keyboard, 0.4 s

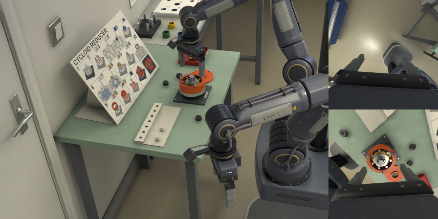R 12 1068 1642, -1 100 0, -66 0 75, 99. L 69 986 928, 0 100 0, -19 0 98, 110. Base. Camera 1186, -6 61 79, 100 9 0

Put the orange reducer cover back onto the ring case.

R> d27 f6 w75 x43
